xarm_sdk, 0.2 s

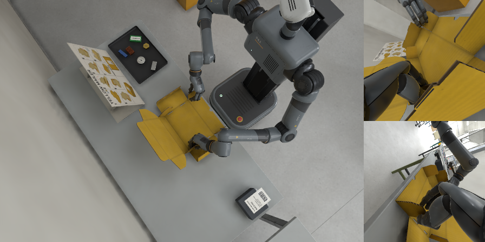R 461 -108 68, 50 0 -87, 4 100 2, 21, tips 16 25 123, 25 61 125, 6 64 124, -14 64 121. L 617 130 52, 45 0 -89, -4 100 -2, 0, tips 17 -35 123, 24 -49 125, 6 -50 124, -13 -52 121. Base. Camera 792 248 1511, -13 -18 -97, -81 58 0
right.set_servo_cartesian([460.5, -108.1, 67.6, 178.6, 29.9, 176.9])
right.set_gripper_position(183)
right.move_thumb(16.5, 25.4, 123.4)
right.move_index(24.7, 60.8, 124.8)
right.move_middle(5.6, 64.3, 124.3)
right.move_ring(-14.1, 64.1, 120.8)
left.set_servo_cartesian([616.9, 129.6, 51.6, -178.8, 26.7, -176.9])
left.set_gripper_position(0)
left.move_thumb(16.7, -34.9, 123.4)
left.move_index(23.7, -49.4, 124.6)
left.move_middle(5.6, -50.4, 124.0)
left.move_ring(-13.0, -51.6, 121.1)
base.move(0.0, 0.0, 0.0)

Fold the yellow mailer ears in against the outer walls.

right.set_servo_cartesian([461.4, -108.7, 64.5, 178.6, 29.8, 176.9])
right.set_gripper_position(151)
right.move_thumb(16.3, 24.4, 123.3)
right.move_index(24.7, 55.8, 124.8)
right.move_middle(5.6, 59.3, 124.3)
right.move_ring(-14.1, 59.1, 120.8)
left.set_servo_cartesian([617.1, 130.3, 45.8, -178.8, 26.2, -176.8])
left.move_thumb(19.7, -46.4, 119.8)
left.move_index(23.6, -45.8, 123.4)
left.move_middle(5.6, -46.9, 122.5)
left.move_ring(-12.9, -50.0, 120.4)
